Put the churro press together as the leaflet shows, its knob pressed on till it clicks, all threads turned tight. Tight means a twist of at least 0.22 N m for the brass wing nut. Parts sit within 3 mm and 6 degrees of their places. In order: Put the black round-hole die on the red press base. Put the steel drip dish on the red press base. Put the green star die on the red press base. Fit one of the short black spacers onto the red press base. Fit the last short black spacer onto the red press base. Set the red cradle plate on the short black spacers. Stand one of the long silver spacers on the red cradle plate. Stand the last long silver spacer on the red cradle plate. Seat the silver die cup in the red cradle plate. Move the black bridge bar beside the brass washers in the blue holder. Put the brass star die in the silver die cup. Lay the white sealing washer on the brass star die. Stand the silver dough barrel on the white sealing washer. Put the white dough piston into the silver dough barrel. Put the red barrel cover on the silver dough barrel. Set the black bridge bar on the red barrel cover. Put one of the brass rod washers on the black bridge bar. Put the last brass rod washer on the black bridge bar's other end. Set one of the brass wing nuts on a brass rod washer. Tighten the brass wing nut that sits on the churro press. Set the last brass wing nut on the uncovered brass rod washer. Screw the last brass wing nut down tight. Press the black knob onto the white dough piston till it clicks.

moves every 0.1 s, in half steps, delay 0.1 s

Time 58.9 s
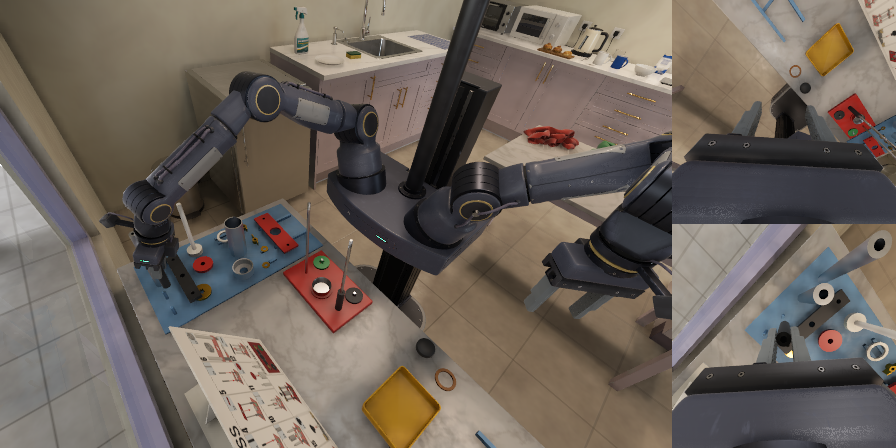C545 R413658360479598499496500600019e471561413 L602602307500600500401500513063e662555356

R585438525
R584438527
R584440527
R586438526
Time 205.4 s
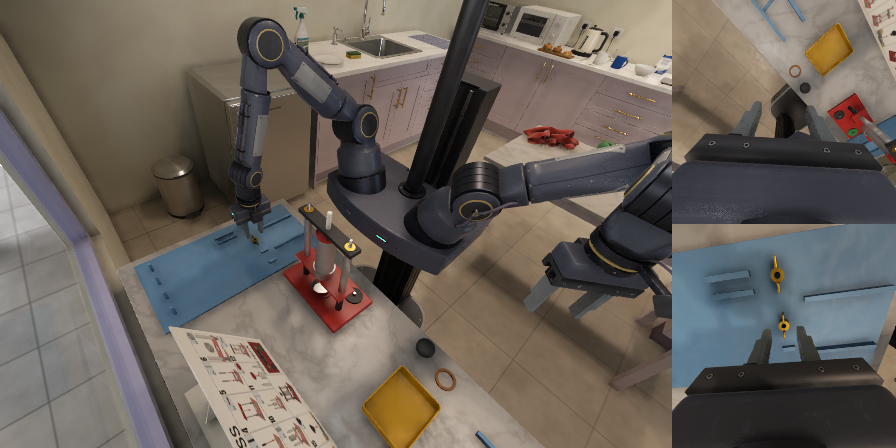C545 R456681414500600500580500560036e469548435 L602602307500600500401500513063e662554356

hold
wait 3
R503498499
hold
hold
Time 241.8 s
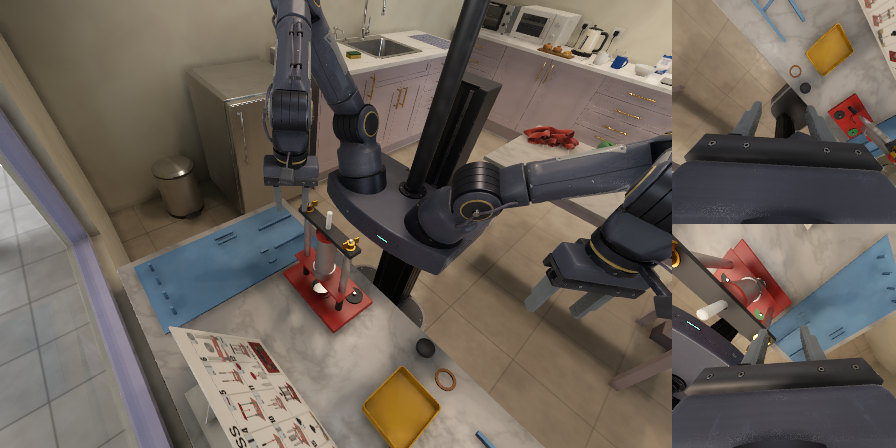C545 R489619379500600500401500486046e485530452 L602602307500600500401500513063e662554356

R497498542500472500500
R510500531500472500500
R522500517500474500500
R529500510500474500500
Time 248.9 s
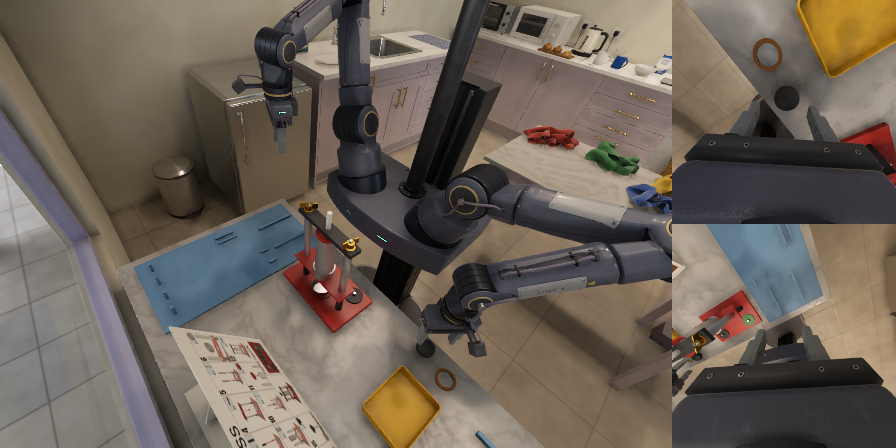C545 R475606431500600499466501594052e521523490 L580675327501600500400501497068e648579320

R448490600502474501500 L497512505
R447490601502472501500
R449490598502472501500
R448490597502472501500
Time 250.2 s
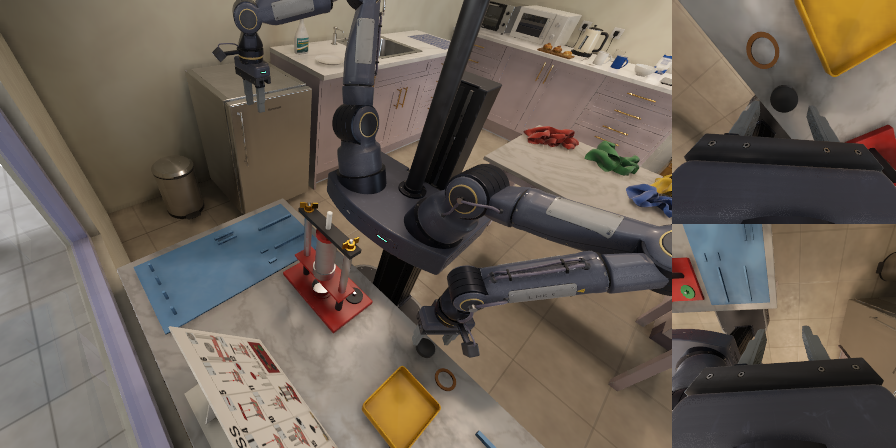C545 R454602471500600500433500574052e527523492 L580677327500600500400500497068e648581320

hold
R501498498
hold
R500500500
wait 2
L500512500
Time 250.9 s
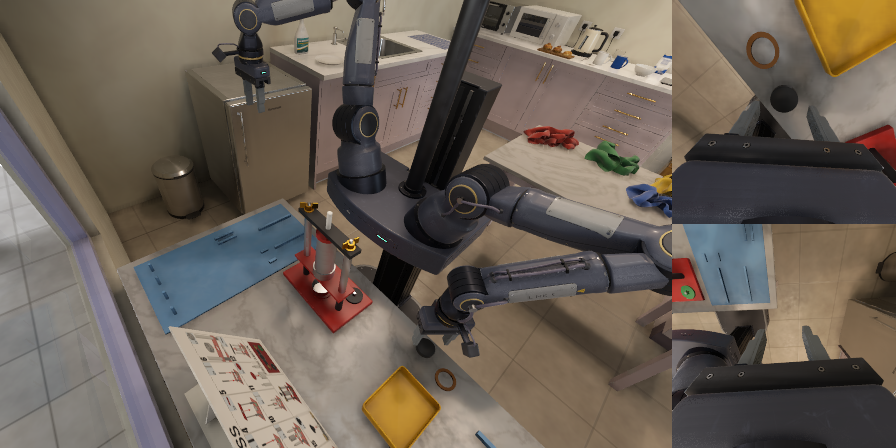C545 R454602471500600500433500574052e527523491 L580677327500600500400500497068e648581320

L500526500
L500542500
L500548500
L502538501
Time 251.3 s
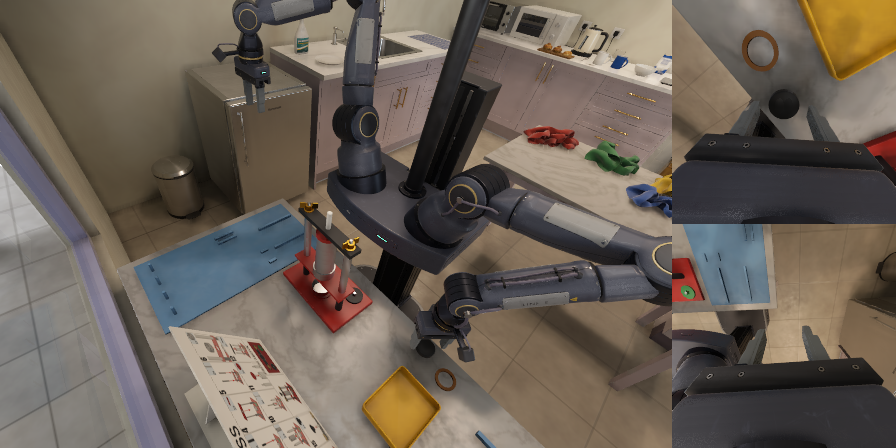C545 R454602471500600500433500574052e527523491 L579685327500600500400500497068e648589317

L502522501
L502510501
hold
L500498500
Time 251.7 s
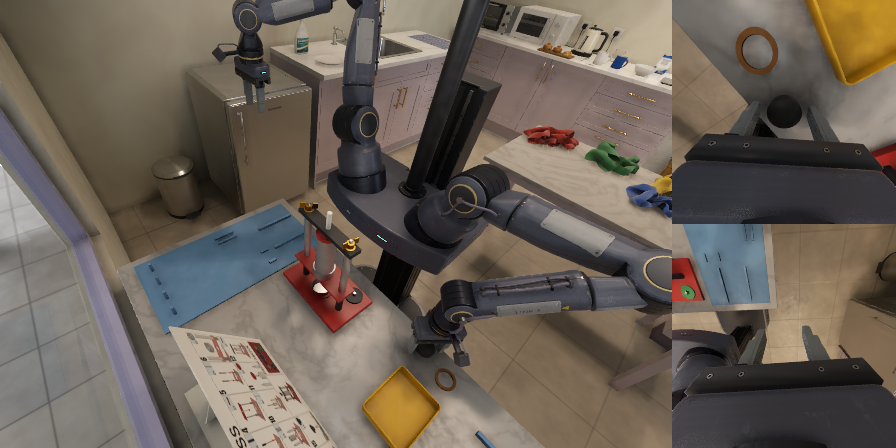C545 R454602471500600500433500574052e527523491 L580688327500600500400500497068e648592317

L500498500500500500471
hold
hold
hold
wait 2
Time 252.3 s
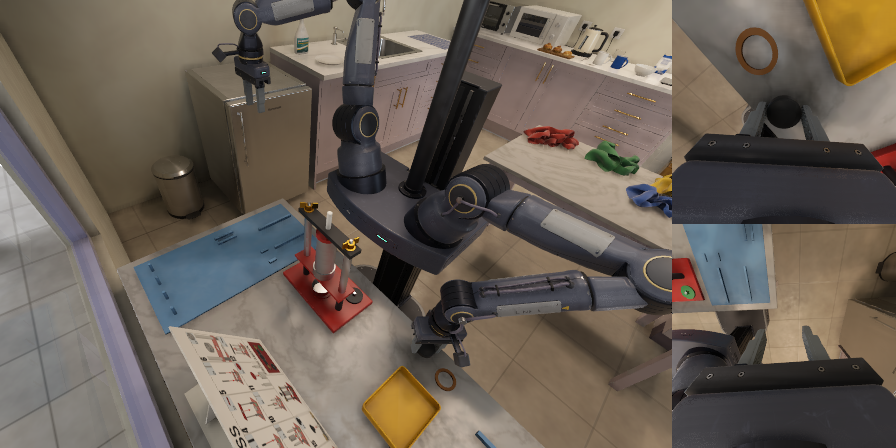C545 R454602471500600500433500574052e527523491 L580688327500600500400500497046e648592317

hold
Le485480494
Le474464490
L499498502500500500504e472460489
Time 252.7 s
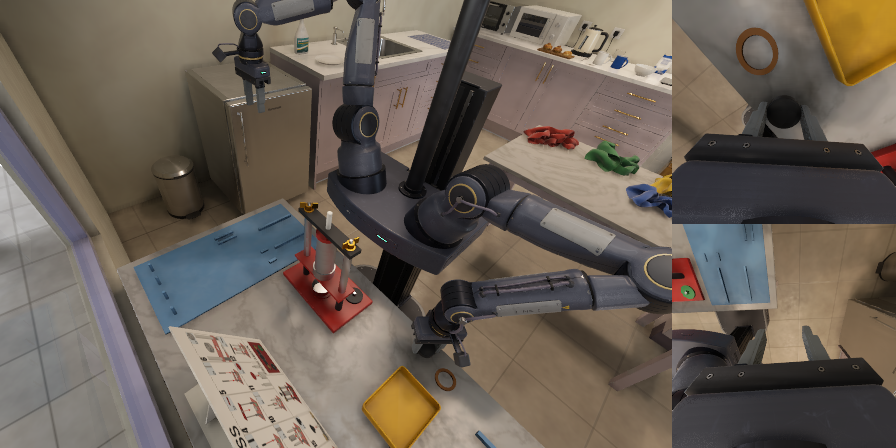C545 R454602471500600500433500574052e527524491 L580688327500600500400500497046e645588316

L499488502e480462495
L500474500
L502448501
L501422503500502500500
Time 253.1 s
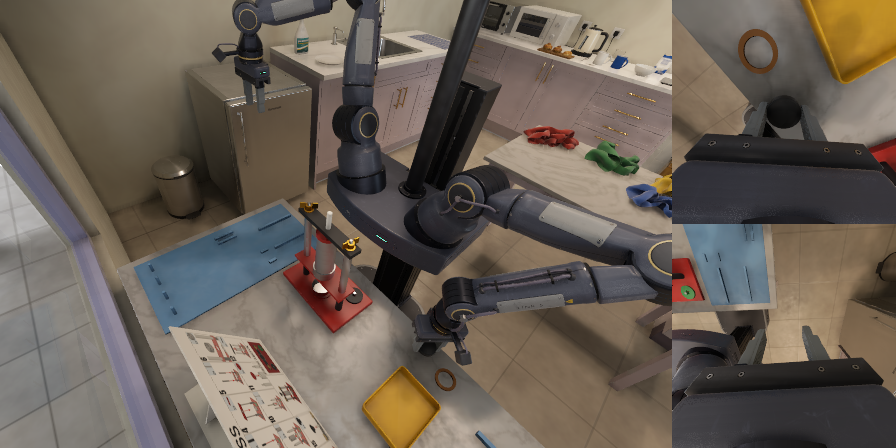C545 R454602471500600500433500574052e527524492 L579682327500600500400500496046e643579317

L499402502500508500500
L498394499500512500500
L498390499500514500500
L496388500500514500500e490392584
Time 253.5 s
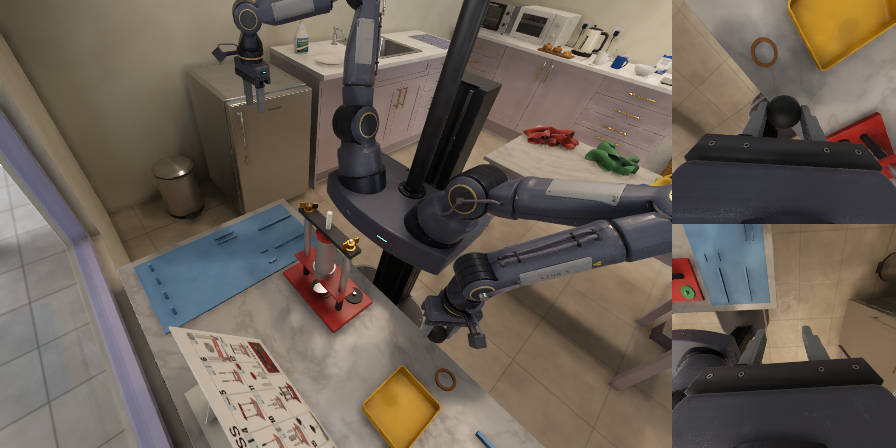C545 R454602471500600500433500574052e527524491 L579660326500600500400500504046e644557329

L496388500500514500500
L496390500500514500500
L497390501503514499500e522468570
L495392502503514499500e535500543
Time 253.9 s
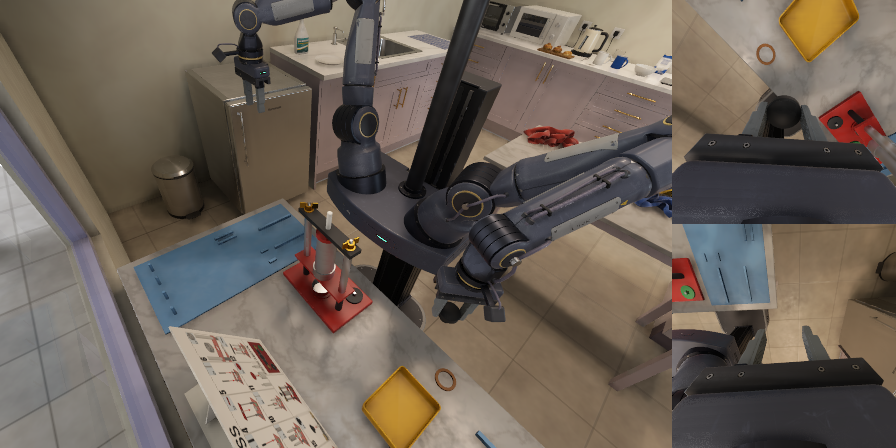C545 R454602471500600500433500574052e527524491 L578636327500600500401500514046e644542347

L488392505500516500500e528510523
L479392509500518500500e514506508
L462404518500520500500e490494494
L446412527500520500500e466478490
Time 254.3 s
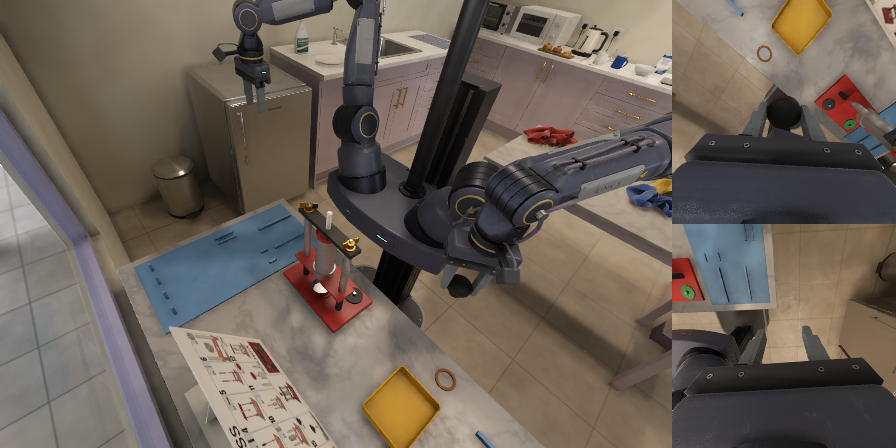C545 R454602471500600500433500574052e527523491 L573614329500600500404500527046e647542349

L429430536500520500500e446462495
L417450545502522501500e425448506
L409468552502522501500e409434527
L409484552500520500500e398428555
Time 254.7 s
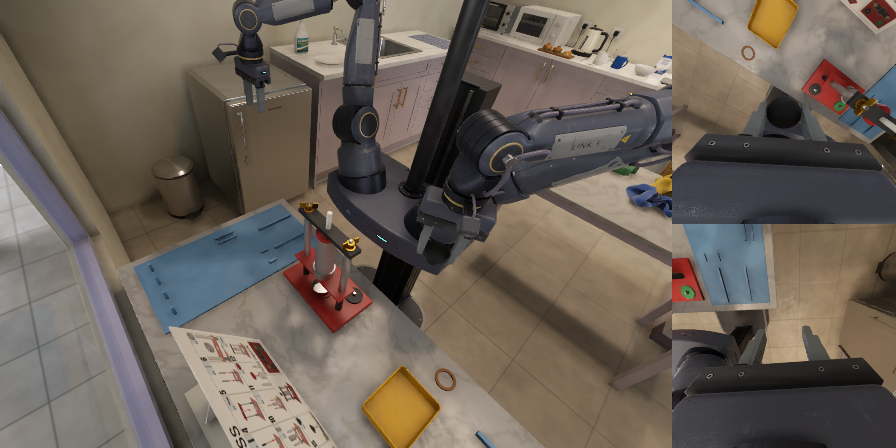C545 R454602471500600500433500574052e527523492 L556603338501600500409501542046e632531351

L403494553499518502500
L403498553501518503500
L403500553501518503500
L407502551501518503500
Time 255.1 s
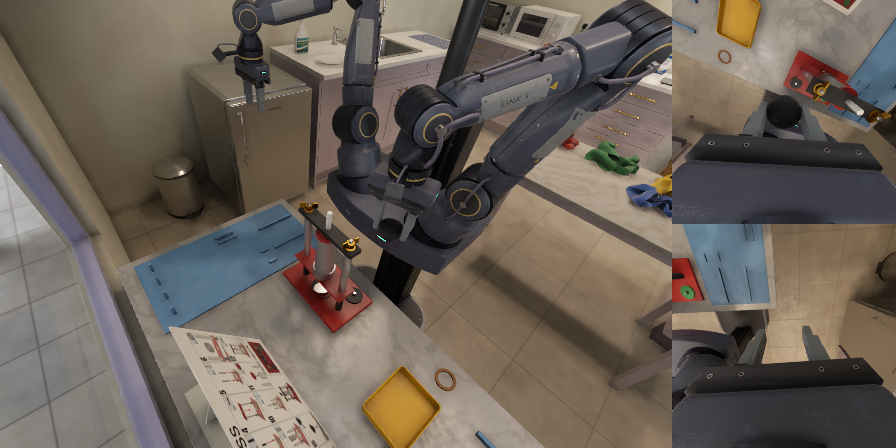C545 R454602471500600500433500574052e527524492 L535602350501600500416501554046e606518373

L411504548501518503500
L418504543502516501500
L440502533502512501500
L460500521
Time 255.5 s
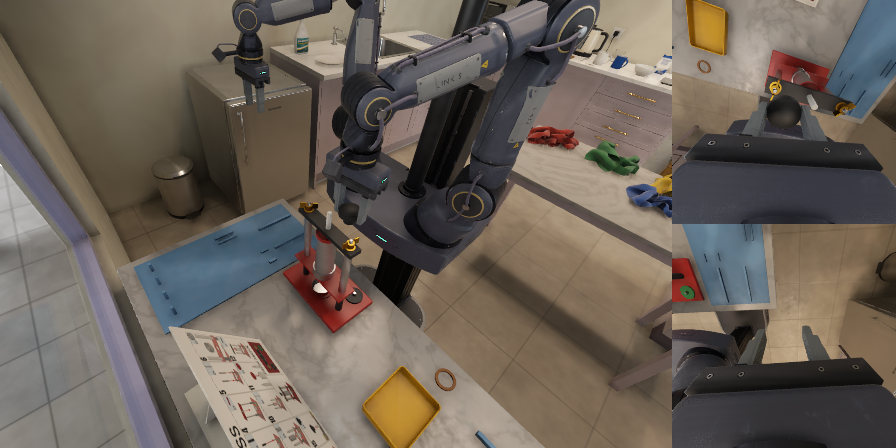C545 R454602471500600500433500574052e527524492 L518603360501600500423501564046e587518383

L483498509499502502500
hold
hold
hold
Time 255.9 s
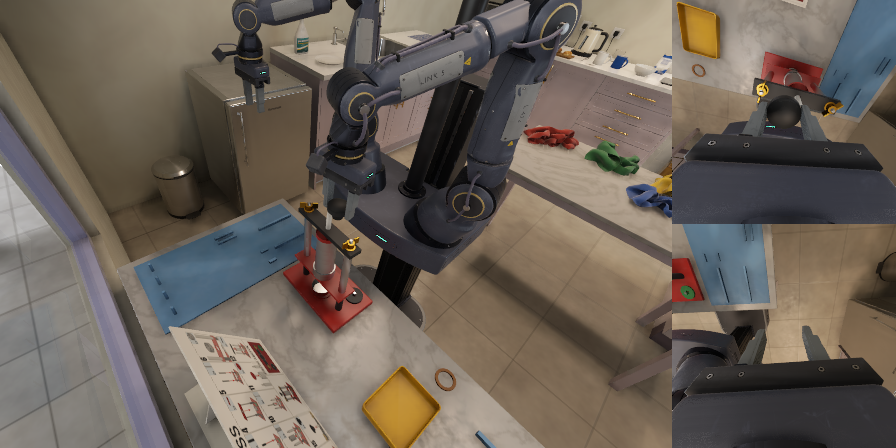C545 R454602471500600500433500574052e527524492 L516603361500600500424500564046e586518384

hold
hold
L504498497
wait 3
L496502511
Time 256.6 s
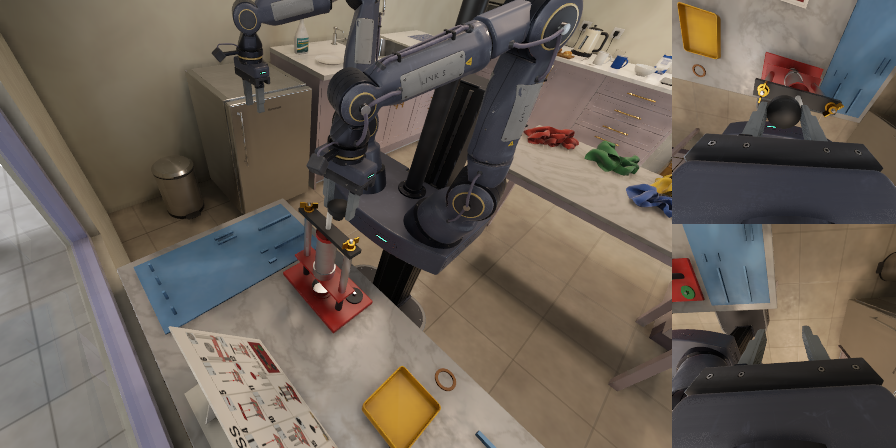C545 R454602471500600500433500574052e527524491 L516603361500600500423500564046e586518384

L489504524
L483506534
L483510534
L492516523
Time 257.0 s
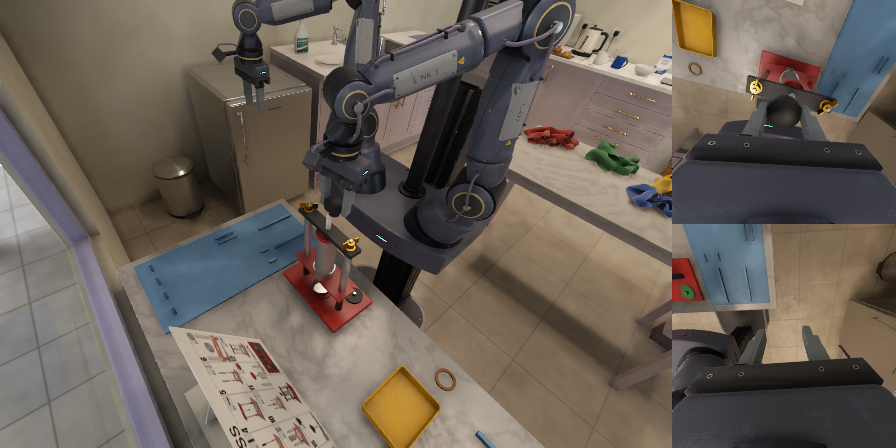C545 R454602471500600500433500574052e527524491 L513604366500600499423501564046e583518387

L498518508
L503516499
L503516499e492502507
L503514499e492502507
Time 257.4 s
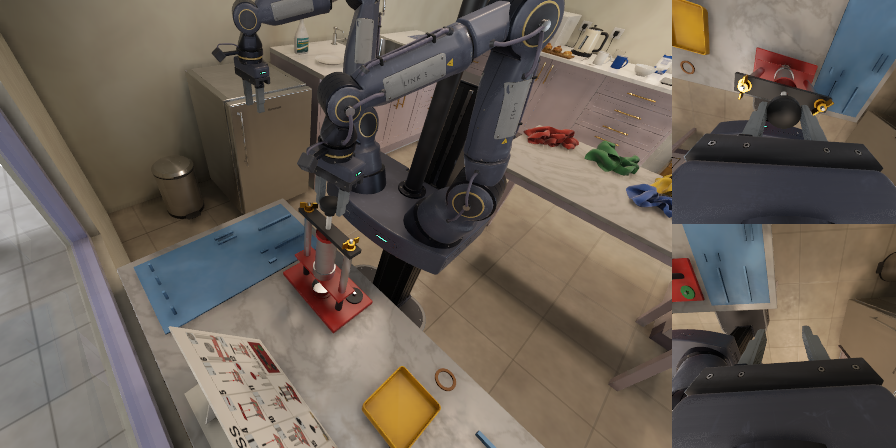C545 R454602471500600500433500574052e527524491 L512608368500600500423500564046e581519388

L504512500e493502505
L503506499
L503502499
hold
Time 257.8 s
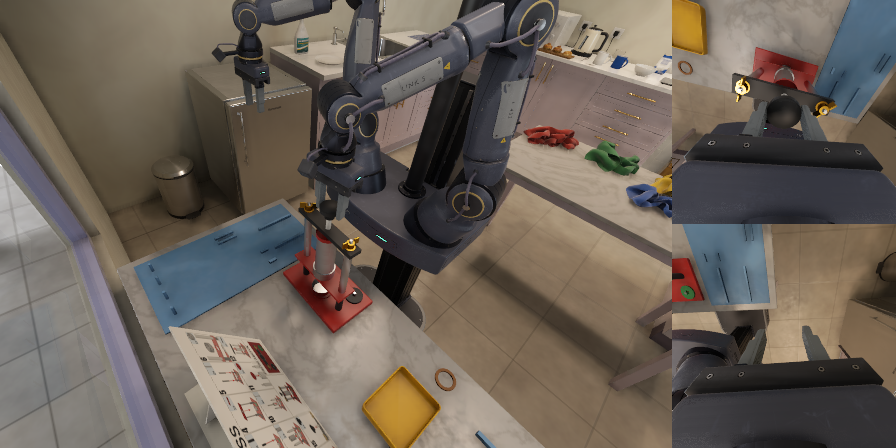C545 R454602471500600500433500574052e527523491 L512610368500600500423500564046e580519389

hold
L503506499
L503512499
L503516499
L503522499
L503528499
L503532499
